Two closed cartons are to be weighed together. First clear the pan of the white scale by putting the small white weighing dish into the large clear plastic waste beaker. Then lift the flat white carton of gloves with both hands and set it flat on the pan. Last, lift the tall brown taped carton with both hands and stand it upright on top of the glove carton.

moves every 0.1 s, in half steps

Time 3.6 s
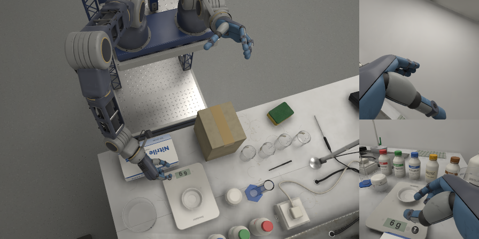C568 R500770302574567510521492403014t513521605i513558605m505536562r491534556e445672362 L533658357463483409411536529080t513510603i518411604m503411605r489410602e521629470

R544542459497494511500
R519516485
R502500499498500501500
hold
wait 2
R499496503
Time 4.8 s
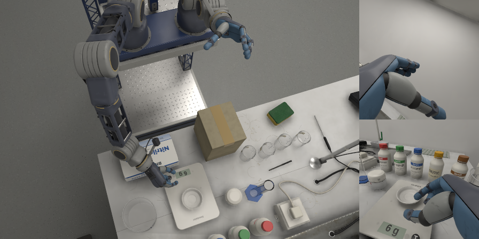C568 R504774298571569511523491403014t513521605i513558605m505536562r491534556e449678359 L533658357463483409411536529080t513510603i518411604m503411605r489410602e521629470

R546528476
R557534470
R553536472500500500500e527552478
R538536481
R518534492
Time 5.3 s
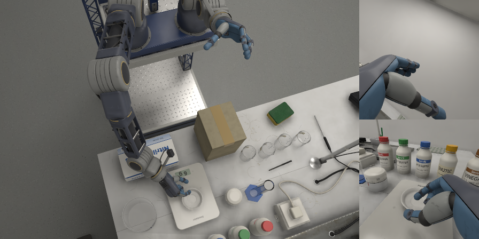C568 R516784291571569511523492403014t513521605i513558605m505536562r491534556e456690353 L533658357463483409411536529080t513510603i518411604m503411605r489410602e521629470

R508532498
R501530502
R499518503
hold
hold
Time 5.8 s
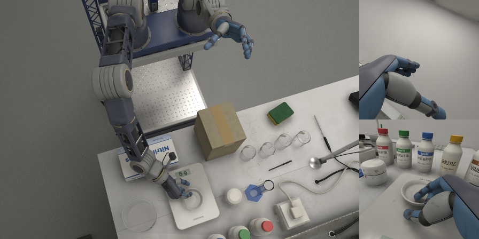C568 R518790290571569511523491403014t513521605i513558605m505536562r491534556e457695351 L533658357463483409411536529080t513510603i518411604m503411605r489410602e521629470

hold
Rt500506500i500496500
hold
Rt500506500i500496500
Rt500505500i500495500
Rt500505500
